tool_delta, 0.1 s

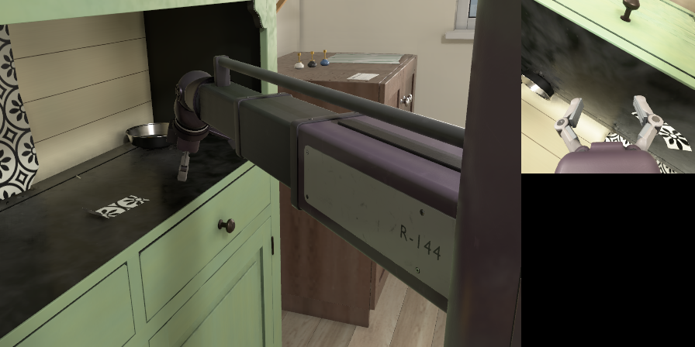R -166 349 1067, -24 86 45, -4 46 -89, 68. Camera 402, -1 33 94, 100 3 0

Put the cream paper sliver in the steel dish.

R442481522503499481499
